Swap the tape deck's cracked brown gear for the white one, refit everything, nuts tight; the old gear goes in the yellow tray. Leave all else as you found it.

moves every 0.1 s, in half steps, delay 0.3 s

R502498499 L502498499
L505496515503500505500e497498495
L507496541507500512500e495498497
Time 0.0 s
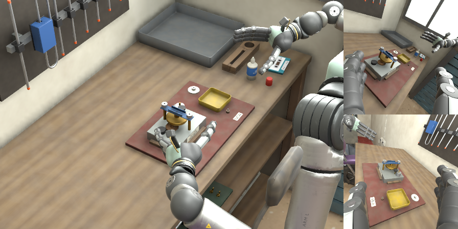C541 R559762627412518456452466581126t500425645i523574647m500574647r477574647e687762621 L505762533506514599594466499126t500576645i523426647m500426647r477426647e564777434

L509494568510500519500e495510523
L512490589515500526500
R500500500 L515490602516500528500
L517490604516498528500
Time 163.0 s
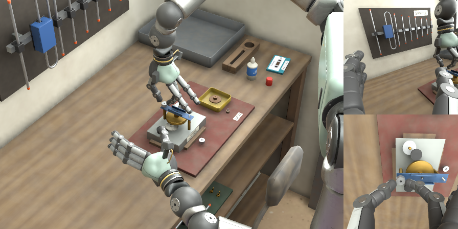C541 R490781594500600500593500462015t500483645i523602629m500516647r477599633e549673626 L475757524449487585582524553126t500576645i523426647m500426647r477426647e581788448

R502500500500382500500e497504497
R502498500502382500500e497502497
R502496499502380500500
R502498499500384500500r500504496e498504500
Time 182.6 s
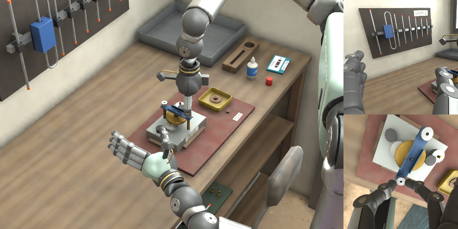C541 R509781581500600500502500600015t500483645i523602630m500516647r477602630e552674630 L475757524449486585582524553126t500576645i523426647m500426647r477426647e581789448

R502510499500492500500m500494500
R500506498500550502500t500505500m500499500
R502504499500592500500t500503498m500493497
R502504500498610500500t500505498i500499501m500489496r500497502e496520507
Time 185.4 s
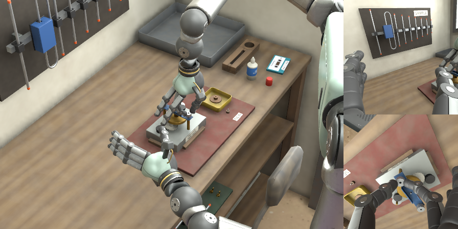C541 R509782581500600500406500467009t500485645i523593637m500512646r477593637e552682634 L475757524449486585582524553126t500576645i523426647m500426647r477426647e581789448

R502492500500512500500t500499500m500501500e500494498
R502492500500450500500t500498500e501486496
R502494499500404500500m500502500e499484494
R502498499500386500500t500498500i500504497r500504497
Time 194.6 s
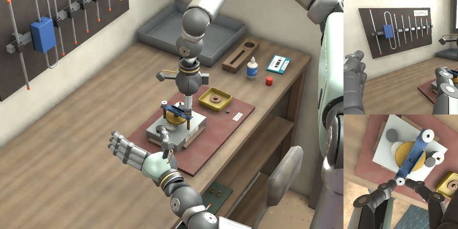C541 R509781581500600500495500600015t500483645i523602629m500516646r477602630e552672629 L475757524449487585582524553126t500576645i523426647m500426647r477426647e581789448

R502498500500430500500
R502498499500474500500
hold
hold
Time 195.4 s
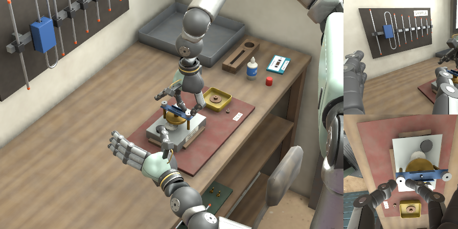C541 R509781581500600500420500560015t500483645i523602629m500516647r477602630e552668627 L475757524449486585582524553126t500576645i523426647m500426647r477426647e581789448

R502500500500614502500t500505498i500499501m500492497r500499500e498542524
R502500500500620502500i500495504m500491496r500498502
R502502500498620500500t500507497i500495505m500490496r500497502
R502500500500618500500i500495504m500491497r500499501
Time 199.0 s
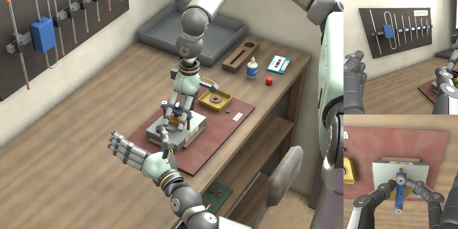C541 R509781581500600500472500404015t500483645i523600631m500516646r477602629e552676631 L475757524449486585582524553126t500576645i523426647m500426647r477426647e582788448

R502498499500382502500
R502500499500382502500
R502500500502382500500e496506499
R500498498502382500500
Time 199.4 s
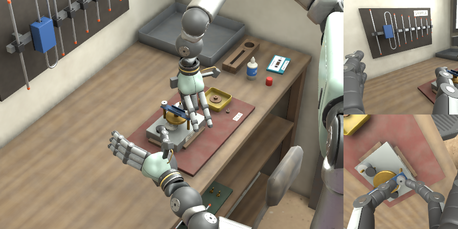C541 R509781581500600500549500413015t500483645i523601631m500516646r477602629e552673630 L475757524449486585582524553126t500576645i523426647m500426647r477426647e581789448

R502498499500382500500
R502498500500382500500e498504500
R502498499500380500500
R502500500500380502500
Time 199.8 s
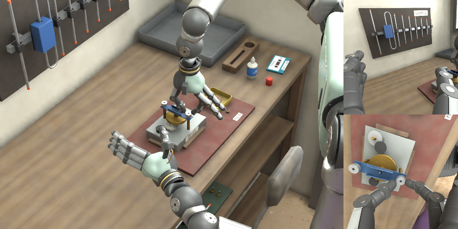C541 R509781581500600500600500494015t500483645i523601631m500516646r477602629e552671629 L475757524449487585582524553126t500576645i523426647m500426647r477426647e581789448

R502498500501380502500e498504500
R502498499502382500500
R502498499500380500500e497504497
R500498498500382500500e499506504
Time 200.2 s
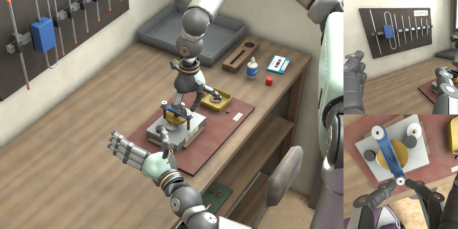C541 R509781581500600500574500567015t500483645i523601631m500516646r477602629e553671629 L475757524449486585582524553126t500576645i523426647m500426647r477426647e581789448

R502500500500380500500
R502500500500382500500
R502498499500382502500
R502498499500388502500
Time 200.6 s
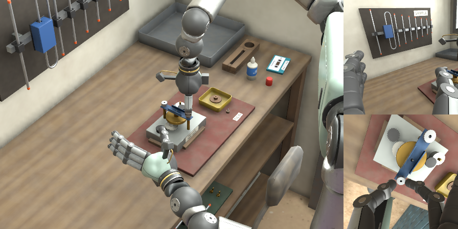C541 R509781581500600500494500600015t500483645i523601631m500516646r477602629e552672630 L475757524449486585582524553126t500576645i523426647m500426647r477426647e581788448

R502498500502430500500e497486487
R502498500502476500500
R502498500500496500500
hold
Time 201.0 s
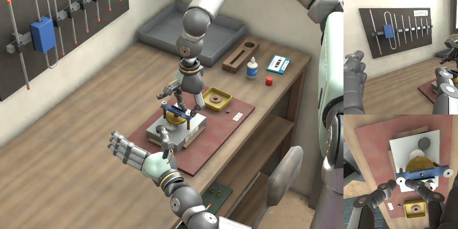C541 R509781581500600500422500563015t500483645i523601631m500516646r477602629e553669628 L475757524449486585582524553126t500576645i523426647m500426647r477426647e581788448

hold
R500504498t500502500i500502498m500499500
R500508498500508500500t500505500m500495500
R500506498500550500500
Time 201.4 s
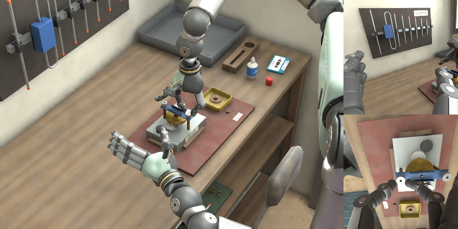C541 R509781581500600500420500559015t500483645i523601631m500516646r477602629e552668627 L475757524449486585582524553126t500576645i523426647m500426647r477426647e581788448

R500502498500594500500t500503500m500495500
R502500500500614500500t500504498i500502498m500494497r500499501e498520510
R502500500500620500500t500505497i500500499m500492496r500497503
R502502500500622500500t500507497i500499501m500490496r500496503
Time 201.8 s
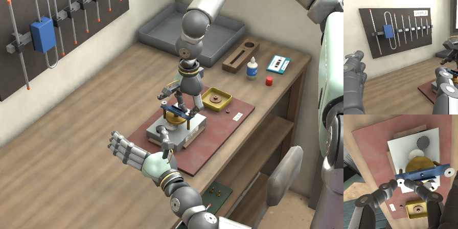C541 R509782581500600500446500584011t500485646i523600632m500514647r477602629e552671628 L475757524449486585582524553126t500576645i523426647m500426647r477426647e581788448

R502500500500618500500i500499501r500495504e498520508
R502500499500620500500r500494504
R502502499500618500500
R502504499498620500500t500504499i500499501m500492497r500497503e498522508
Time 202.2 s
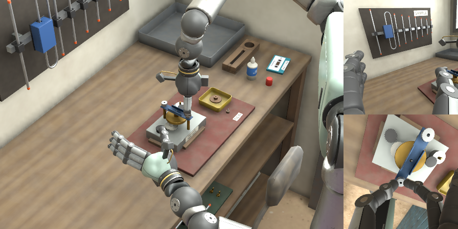C541 R509782581500600500522500598008t500487644i523597634m500512646r477599632e552675630 L475757524449486585582524553126t500576645i523426647m500426647r477426647e581788448

R502504499498618500500t500504499i500498501m500491497r500498502
R500504498500618500500t500504499i500497502m500490496r500497503
R500504498500620500500t500505499i500497502m500488496r500493504
R500504498500620500500t500505498i500494504m500487495r500494504e497518503
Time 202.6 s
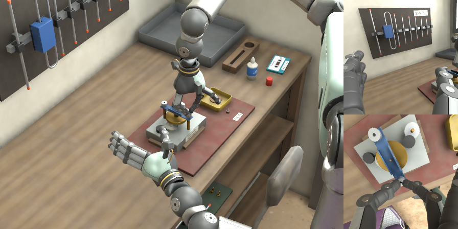C541 R509782581500600500590500544002t500491643i523597634m500511646r477595635e552678632 L475757524449487585582524553126t500576645i523426647m500426647r477426647e581788448

R500504498498618500500i500493504m500486494r500494504e497504497
R500504498498620500500t500506497i500493504m500485493r500494504e497496495
R499504498500620500500t500507497i500493504m500483493r500494503
R499504498500620500500i500493504m500482492e496512499
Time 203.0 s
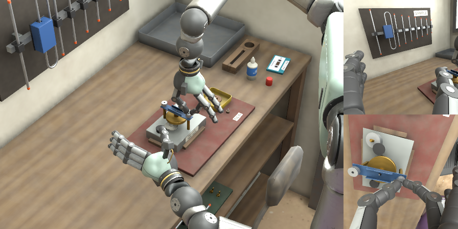C541 R509782581500600500591500458001t500492643i523592637m500511646r477589639e552682634 L475757524449486585582524553126t500576645i523426647m500426647r477426647e581789448

R499504498500620500500i500493504r500496502e499496498
R498504500500618502500i500494503r500496502
R498504500500618502500e499510504
R500504500498620500500e500496500
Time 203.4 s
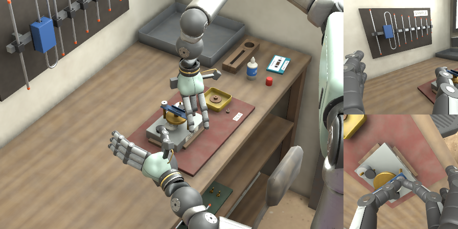C541 R509782581500600500522500402001t500492643i523584642m500510646r477582643e552683634 L475757524449486585582524553126t500576645i523426647m500426647r477426647e581788448

R500504502498620500500t500508496i500498501r500498501
R500504502500620500500e499512504
R502504500500618500500e499500498
R502504500500620500500e499494498
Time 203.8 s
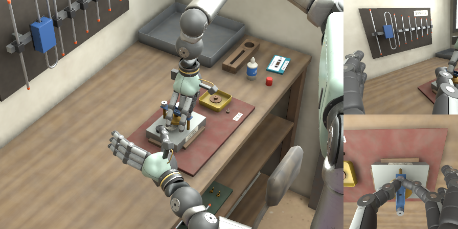C541 R509782581500600500438500422001t500491643i523579644m500510646r477579645e552682633 L475757524449486585582524553126t500576645i523426647m500426647r477426647e581788448

R502502500500612500500m500484492
R504498501500568500500t500504498i500506497m500489495r500506497
R504492501500516502500t500497500i500514492m500498498r500514492
R504492501500454502500t500492502i500518489m500505501r500519489e503484497
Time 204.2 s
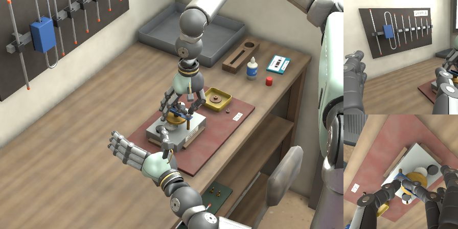C541 R509782581500600500400500508001t500491643i523578645m500509646r477578645e552683634 L475757524449486585582524553126t500576645i523426647m500426647r477426647e581788448

R502494499500406500500t500491502i500517489m500507501r500517489e500478492
R502496499502386500500t500493502i500513490r500513490
R500498498502382500500m500504501
R502498500500384500500t500499500m500501500e500480492
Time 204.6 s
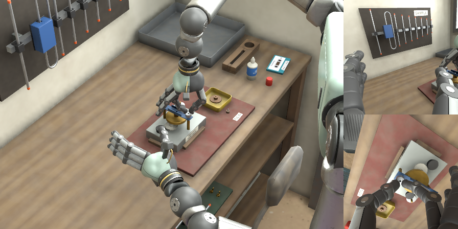C541 R509781581500600500400500494005t500488644i523592637m500510646r477593637e552682634 L475757524449486585582524553126t500576645i523426647m500426647r477426647e581788448

R502498500500384500500r500503497
R502498500500382500500
R502500499500382500500e497480487
R502500499502382500500
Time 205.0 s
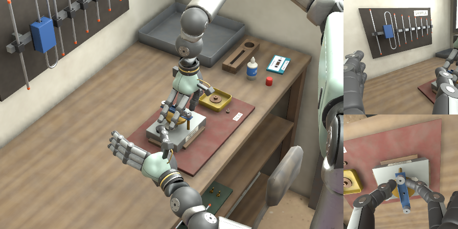C541 R509781581500600500451500413015t500483645i523602629m500515647r477600631e552677632 L475757524449486585582524553126t500576645i523426647m500426647r477426647e581788448

R500498498501382502500
R502498500500382500500e500498498
R502498500500380500500
R502498500500382500500
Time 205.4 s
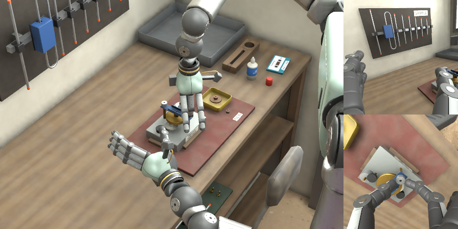C541 R509781581500600500536500407014t500483645i523602629m500515647r477600631e552673630 L475757524449486585582524553126t500576645i523426647m500426647r477426647e582788448

R502498499500382500500e498504501
R502500499502384500500
R502500500501384502500
R502498499500382502500e500502500
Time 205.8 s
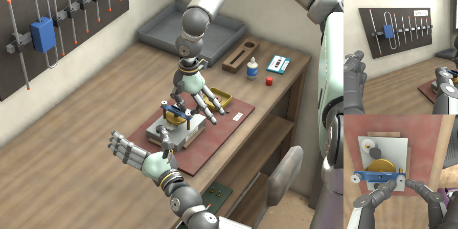C541 R509781581500600500592500460014t500483645i523602629m500515647r477600631e552672629 L475757524449486585582524553126t500576645i523426647m500426647r477426647e581789448

R502498499500380500500
R502500500500384500500e497504497
R502498500502382500500e498508501
R502498499502382500500
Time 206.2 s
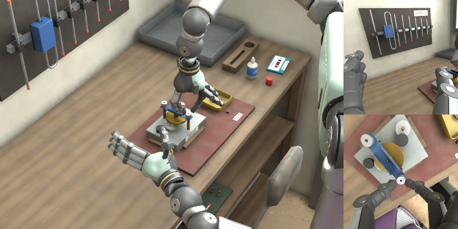C541 R509781581500600500589500546014t500483645i523602629m500515647r477600631e552672630 L475757524449486585582524553126t500576645i523426647m500426647r477426647e581788448

R502498499500384500500e498502500
R502498499500384500500
R502500500500382500500
R502498500500382500500
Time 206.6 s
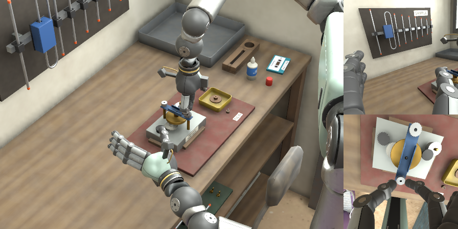C541 R509781581500600500510500600014t500483645i523602629m500515647r477600631e552672629 L475757524449486585582524553126t500576645i523426647m500426647r477426647e581789448

R502498499500390502500
R502498500500432502500
R502498500500476500500
hold
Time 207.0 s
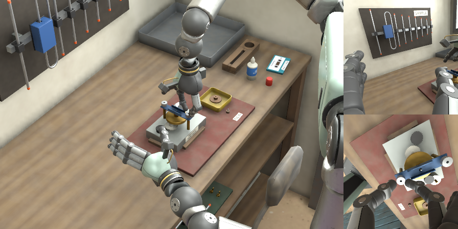C541 R509781581500600500437500578014t500483645i523602629m500515647r477600631e552670628 L475757524449486585582524553126t500576645i523426647m500426647r477426647e581788448

hold
R500506500t500501500m500498500r500502498
R500510500500508500500t500505500m500495500
R502508499500550500500
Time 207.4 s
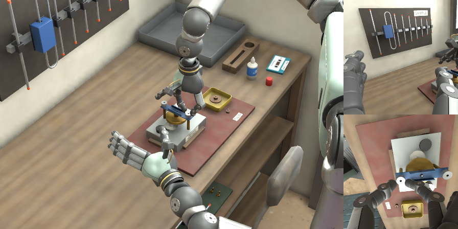C541 R509781581500600500423500564014t500483645i523602629m500515647r477600631e552669628 L475757524449487585582524553126t500576645i523426647m500426647r477426647e581788448

R502502499500594500500t500502500m500498500r500503497
R502500500500614500500t500503498i500499501m500493497r500502498
R502500500500620500500t500504498i500498502m500491496r500500499
R502500500500620500500t500505498i500497503m500490496r500499500e498520508
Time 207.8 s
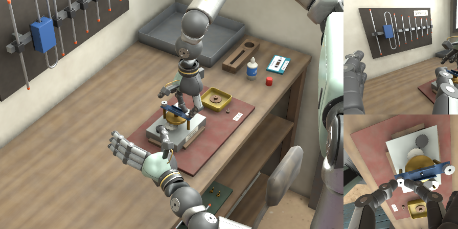C541 R509782581500600500441500581010t500485645i523602629m500514647r477599632e552671628 L475757524449486585582524553126t500576645i523426647m500426647r477426647e581788448

R502500499500618500500i500496504
R502500499500620500500i500495504m500492498r500501499
R502502499498620500500t500504499i500494505m500493498e498522508
R500502498498618500500t500504499m500493498r500502498
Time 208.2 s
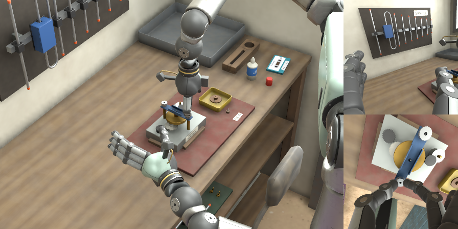C541 R509782581500600500525500597007t500486644i523600631m500511646r477595635e552676631 L475757524449487585582524553126t500576645i523426647m500426647r477426647e581788448

R500502498500618500500t500505499i500495504m500491497r500502499
R500502498500618500500t500505498m500490496r500501499e497520503
R500504498500620500500m500489495r500501499
R499504498500620500500t500504498i500498501m500487495r500499501e496508499
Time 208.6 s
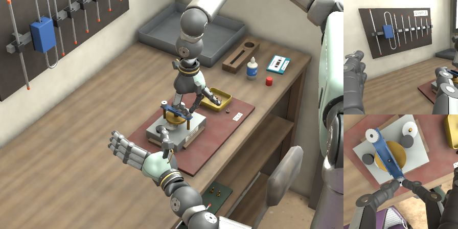C541 R509782581500600500595500531002t500490643i523594636m500510646r477593637e552681633 L475757524449486585582524553126t500576645i523426647m500426647r477426647e581788448

R499504498500620500500t500505498i500498501m500486494r500495503e497498497
R499502498500620502500i500497502m500485493e498502500
R498502500500618502500t500506497i500495503m500484492e498506500
R498502500498618500500t500507497i500494503m500483492r500494503e499498498
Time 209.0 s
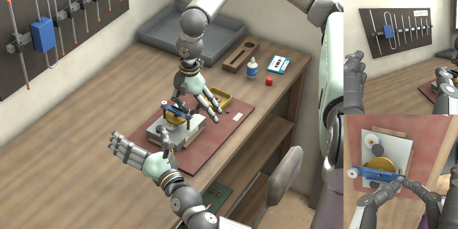C541 R509782581500600500589500455001t500491643i523591638m500510646r477594636e552683634 L475757524449486585582524553126t500576645i523426647m500426647r477426647e581789448

R498502500498610500500r500494503
R498500501500570500500t500503498i500503498m500489495r500500501e498502500
R500500502500526500500t500495501i500511493m500501499r500510494
Rt500489502i500516489m500508501r500514490
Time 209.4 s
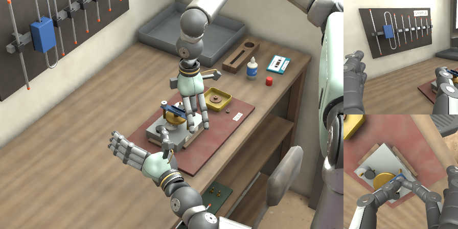C541 R509782581500600500522500403001t500491643i523585642m500510646r477587641e552682634 L475757524449486585582524553126t500576645i523426647m500426647r477426647e581788448

Rt500488502m500510501r500513489
Rt500487502i500509493m500510502r500510491
Rt500493501m500505501r500510492
Rt500498500
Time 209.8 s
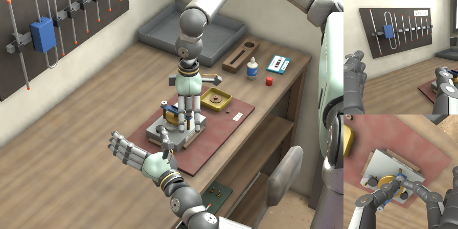C541 R509782581500600500501500400008t500487644i523596634m500513645r477594637e552682634 L475757524449486585582524553126t500576645i523426647m500426647r477426647e581788448

R504504499r500504496
R504512499t500502500m500498500
R504510501t500505500m500495500
hold
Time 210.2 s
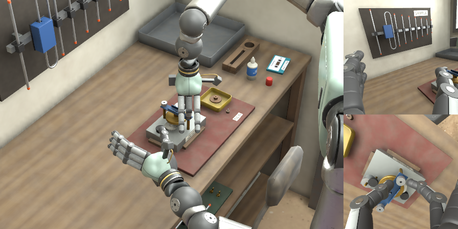C541 R509782581500600500501500400023t500478645i523603629m500519647r477602629e552682634 L475757524449486585582524553126t500576645i523426647m500426647r477426647e581788448

Rt500505500m500495500
Rt500505500m500500499
Rt500505500
Rt500504498m500492497r500499501
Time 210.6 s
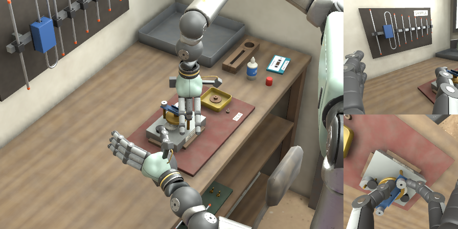C541 R509784581500600500501500400016t500483645i523603629m500516647r477602629e552683634 L475757524449486585582524553126t500576645i523426647m500426647r477426647e582788448

Rt500510495i500497503m500479492r500496503
Rt500516492i500494505m500469486r500494505
Rt500518491i500492506m500469484r500494505
R500498500500506502500i500493505m500471485r500494505
R500498500500536502500i500494505r500494505
R498496500500566500500i500493504r500493505
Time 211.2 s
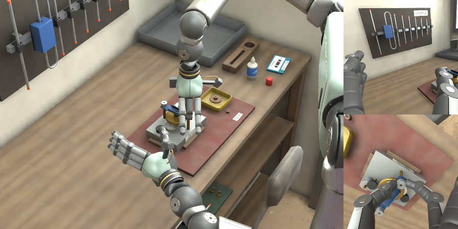C541 R510784581501600500502500400011t500485644i523599632m500514646r477598632e552683634 L475757524449486585582524553126t500576645i523426647m500426647r477426647e582788448

R498496501500580500500i500493504r500493504e497500495
R498498501500586500500i500496503r500493504e498484491
R500498502500586500500r500493504
R500498500500580500500r500493504
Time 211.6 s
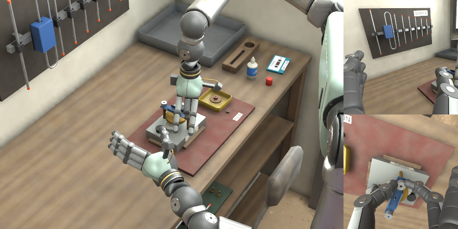C541 R510784581500600500469500405010t500486644i523591638m500513646r477591638e552685635 L475757524449486585582524553126t500576645i523426647m500426647r477426647e581788448

R500498502500550500500r500493504
Rm500474487r500493503
hold
R499498504502502500500
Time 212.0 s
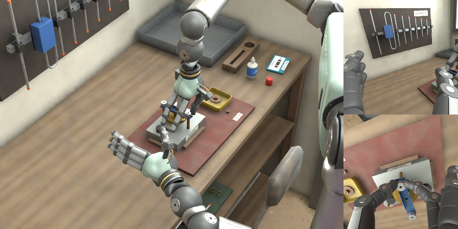C541 R510784581500600500421500439008t500486644i523589640m500511645r477582643e552685634 L475757524449486585582524553126t500576645i523426647m500426647r477426647e581789448

hold
hold
R499498504500526502500
R499498504500550502500e500500500
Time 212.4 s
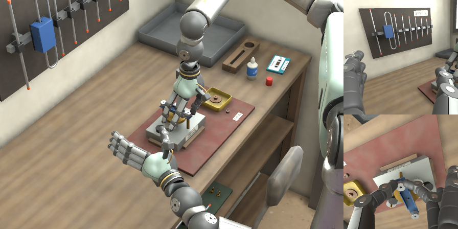C541 R510784581501600500420500440008t500486644i523589640m500511645r477577645e551685634 L475757524449486585582524553126t500576645i523426647m500426647r477426647e581789448

R499498504500558500500e499482494
R499498506500554500500
R501498506500534500500t500515493m500480489
R501500502500514500500m500481489
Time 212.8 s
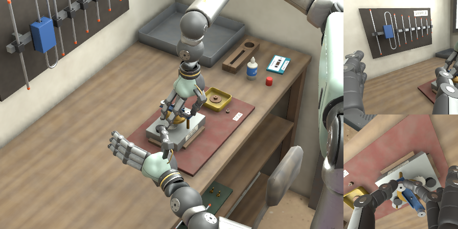C541 R509784580500600500408500460006t500486643i523589640m500510645r477577645e552685634 L475757524449486585582524553126t500576645i523426647m500426647r477426647e581788448

Rt500493503i500514489m500506504r500525484
Rm500502504
Ri500508493m500510503r500517489
Rt500493502i500504496m500513502r500507495
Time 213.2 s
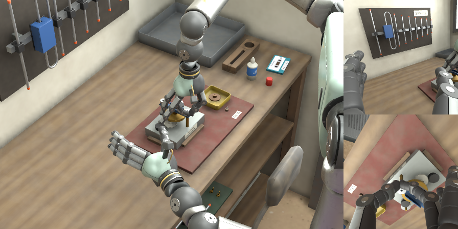C541 R509784581500600500402500480000t500491642i523591639m500504643r477581643e552684634 L475757524449486585582524553126t500576645i523426647m500426647r477426647e581789448

R503498503t500493501i500502498m500516500r500503498
Rm500510500r500503498
Rm500504500
Rt500498500r500501499
